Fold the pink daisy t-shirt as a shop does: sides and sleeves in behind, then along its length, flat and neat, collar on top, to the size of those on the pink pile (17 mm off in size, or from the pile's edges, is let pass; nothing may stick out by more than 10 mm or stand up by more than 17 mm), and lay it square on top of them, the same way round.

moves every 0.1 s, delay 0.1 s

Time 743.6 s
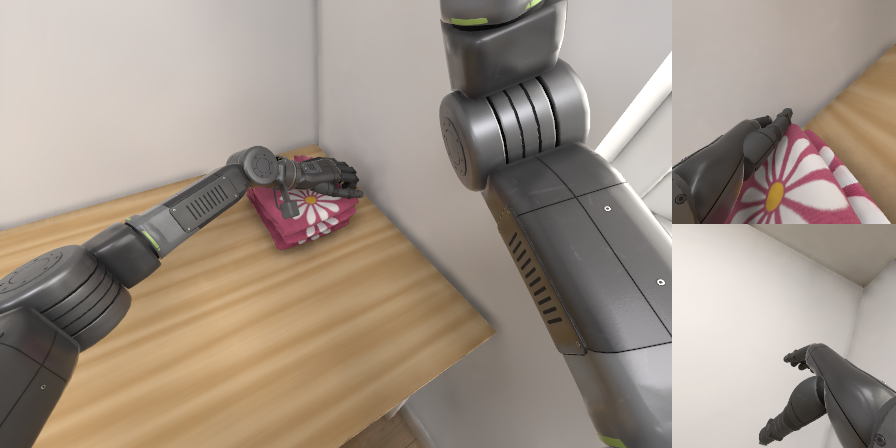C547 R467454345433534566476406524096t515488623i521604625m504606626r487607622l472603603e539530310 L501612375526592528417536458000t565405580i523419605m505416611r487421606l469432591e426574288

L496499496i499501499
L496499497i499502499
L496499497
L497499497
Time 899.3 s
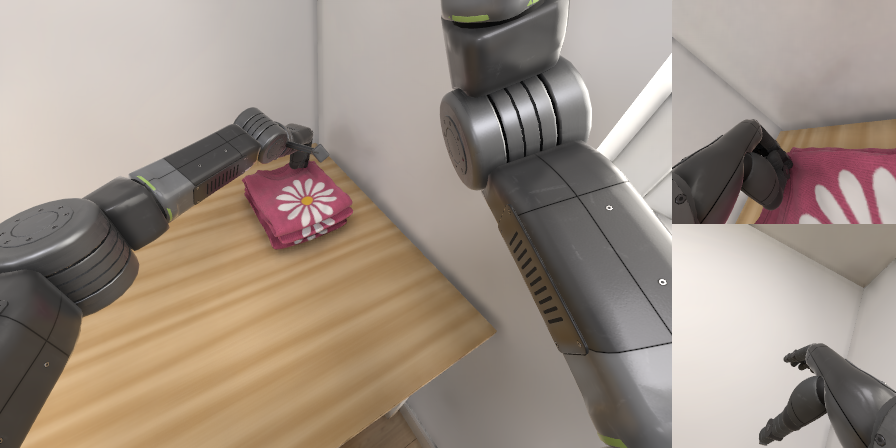C547 R467453345433534566476406524096t515488623i521604625m504606626r487607622l472603603e539530310 L483603397504595529468529410000t521456580i517453624m506457575r490460566l477461560e434560293

L503499500
L502499500i500501500
L502499500
Li500499500
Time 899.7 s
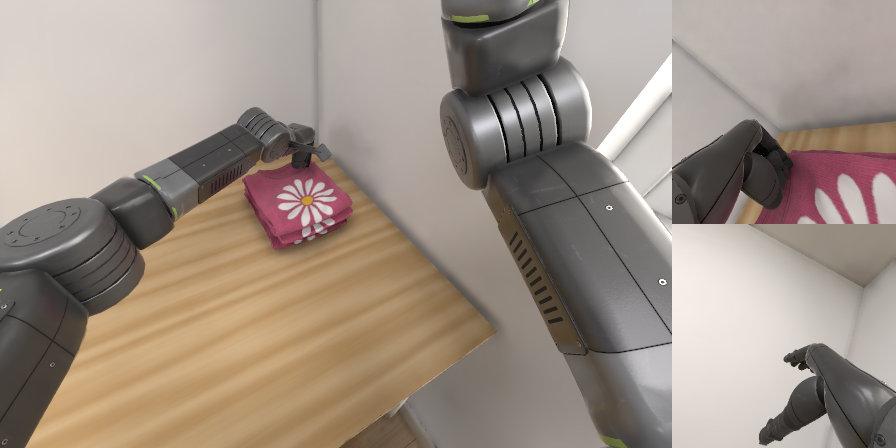C547 R467453345433534566476406524096t515488623i521604625m504606626r487607622l472603603e539530310 L484603397504595530468529410000t521456580i517454624m506457575r490460566l477461560e435560293

Li499497501
hold
hold
Li499497501
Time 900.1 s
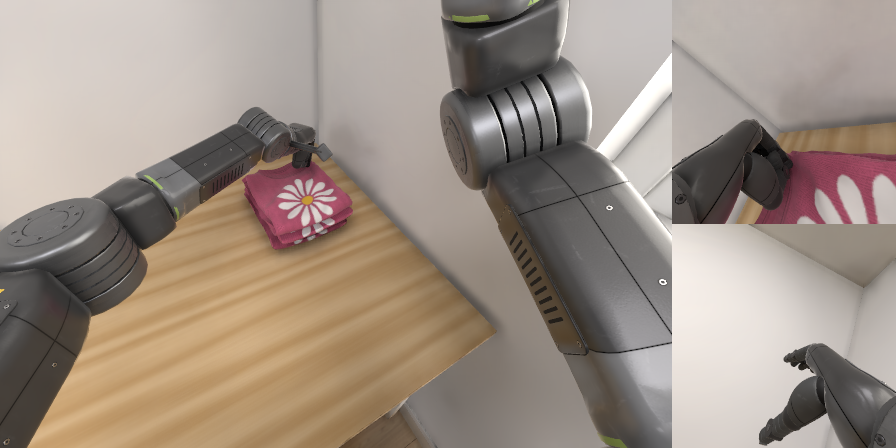C547 R467453345433534566476406524096t515488623i521604625m504606626r487607622l472603603e539530310 L484603398504595530468529410000t521456580i517452624m506457575r490460566l477461560e436560293

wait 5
Li500499500
hold
hold
Li500500499
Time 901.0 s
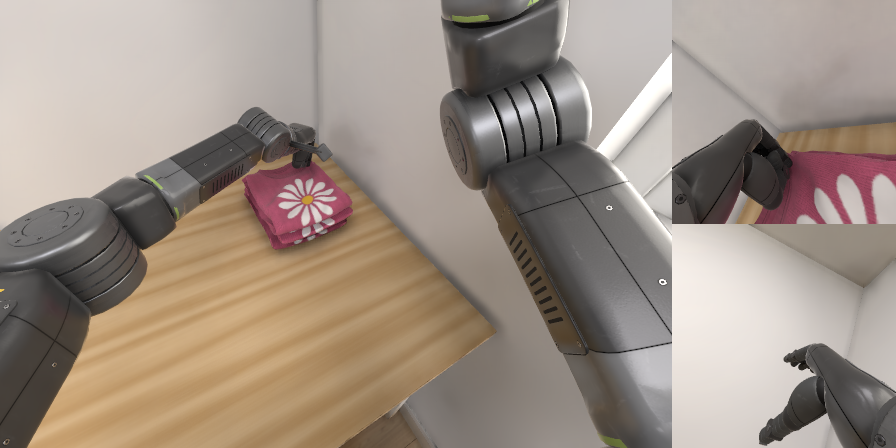C547 R467453345433534566476406524096t515488623i521604625m504606626r487607622l472603603e539530310 L484603398504595530468529410000t521456580i517451625m506457575r490460566l477461560e436560293

hold
Li500501499
Li500500501
Li500501500
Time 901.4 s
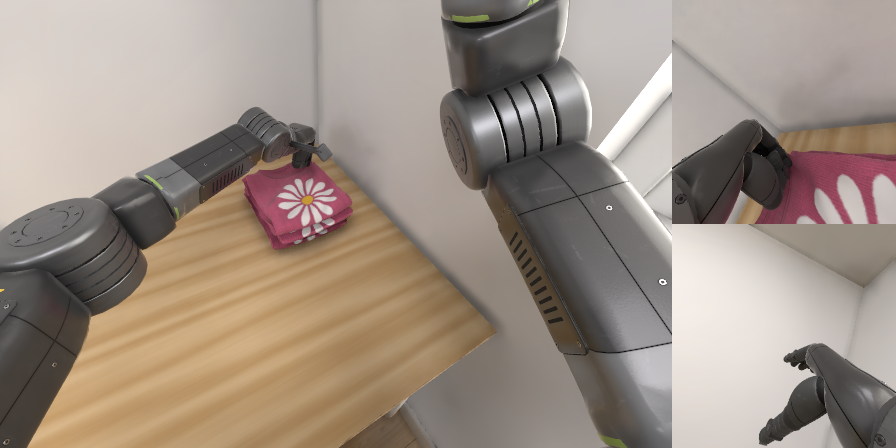C547 R467453345433534566476406524096t515488623i521604625m504606626r487607622l472603603e539530310 L484603398504595530468529410000t521456580i517452624m506457575r490460566l477461560e436560293

Li501506498
Li501507497
L500497498i501507497
L500494498i501505498
